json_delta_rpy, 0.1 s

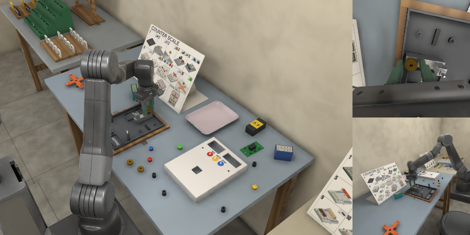R 500 348 51, 0 0 -100, -97 -25 0, 34. Base. Camera -113 -708 1050, 45 61 -65, 80 -60 -1

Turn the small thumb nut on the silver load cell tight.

{"arm": {"position": {"x": 0.0, "y": -0.5, "z": 0.0}, "rotation": {"roll": 0.0, "pitch": 0.0, "yaw": 12.3}, "grip": 0.30}}
